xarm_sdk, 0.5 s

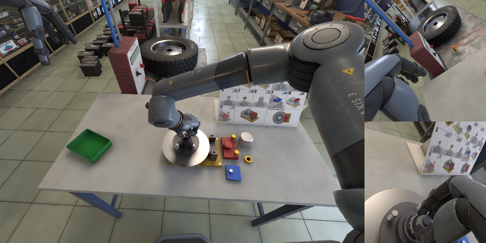R 492 -30 988, -1 2 -100, 57 -82 -2, 15, tips 17 31 123, 25 62 124, 6 64 124, -13 42 57. L 528 297 1317, 0 0 -100, -100 0 0, 96, tips 17 13 122, 29 -106 123, 6 -107 125, -18 -107 121. Head -2 49. Camera 127 -2 1481, 66 -3 -75, -4 -100 0
right.set_servo_cartesian([492.3, -29.6, 988.1, -178.8, 0.0, 35.1])
right.set_gripper_position(136)
right.move_thumb(17.0, 30.8, 122.9)
right.move_index(24.9, 61.9, 123.9)
right.move_middle(5.6, 63.6, 124.5)
right.move_ring(-13.5, 42.1, 56.9)
left.set_servo_cartesian([528.0, 297.1, 1316.7, 180.0, -0.1, -90.0])
left.set_gripper_position(850)
left.move_thumb(16.9, 12.7, 121.9)
left.move_index(29.1, -106.0, 123.5)
left.move_middle(5.6, -106.9, 124.6)
left.move_ring(-18.0, -107.0, 121.0)
head.move(-2.1, 48.8)

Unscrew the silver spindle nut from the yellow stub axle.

right.set_servo_cartesian([490.9, -31.3, 987.0, -178.8, -1.0, 94.8])
right.set_gripper_position(6)
right.move_thumb(18.9, 53.1, 114.9)
right.move_index(24.0, 52.3, 121.3)
right.move_middle(5.6, 51.8, 119.5)
right.move_ring(-13.5, 43.1, 55.9)
left.set_servo_cartesian([529.3, 296.1, 1316.4, 179.9, 0.0, -89.9])
